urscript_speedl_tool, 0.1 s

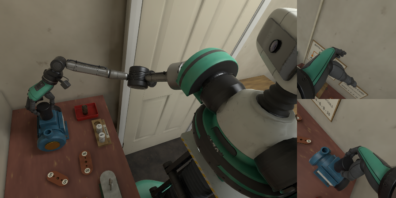R -356 626 495, 0 100 0, -75 0 -66, 42, tips 14 19 124, 25 76 125, 6 76 125, -9 40 62, -21 40 56. L -62 242 -73, -89 30 33, 37 8 93, 96, tips 15 12 123, 21 -106 124, 4 -106 125, -13 -107 122, -28 -104 102. Base. Camera 1671, 12 69 71, 98 -18 0

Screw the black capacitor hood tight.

speedl(in_tool([0.000, 0.000, 0.000, -0.03, 0.01, 1.96]), a=5) # right
rq_move(183) # right
set_thumb([-0.005, -0.014, 0.011]) # right
set_index([0.000, 0.000, 0.000]) # right
set_middle([0.000, 0.000, 0.000]) # right
set_ring([0.000, 0.000, -0.014]) # right
set_little([0.000, 0.000, 0.000]) # right
speedl(in_tool([0.000, 0.000, 0.000, 0.00, 0.00, 0.00]), a=5) # left
rq_move(0) # left
set_thumb([0.000, 0.000, 0.000]) # left
set_index([0.000, 0.000, 0.000]) # left
set_middle([0.000, 0.000, 0.000]) # left
set_ring([0.000, 0.000, 0.000]) # left
set_little([0.000, 0.000, 0.000]) # left
set_base([0.000, 0.000, 0.00])
